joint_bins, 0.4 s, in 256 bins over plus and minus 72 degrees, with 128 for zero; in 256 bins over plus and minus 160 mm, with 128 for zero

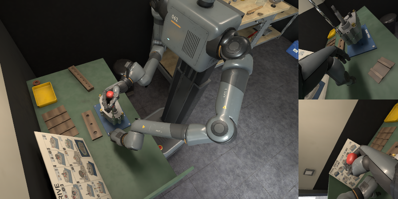R joints -16 6 -39 115 -42 -27 144, 516 7 1142, 61 80 -1, 75 -57 -34, 0, tips 19 48 120, 25 59 126, 6 51 123, -15 69 121. L joints 52 46 -86 90 87 -26 -33, 514 70 879, 0 0 -100, -22 97 0, 58, tips 16 -9 124, 27 -84 125, 6 -84 125, -13 -40 67. Torso joints 844. Base. Camera 698 392 1807, -42 -39 -82, -77 63 10

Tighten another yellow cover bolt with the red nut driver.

140 154 126 131 148 140 128 75 128 115 128 129 139 129 128 137 128 128 130 128 128 128 128 127 128 128 128 154 128 128 128 128 128 128 128 128 128 128 128 128 128 128 128 128
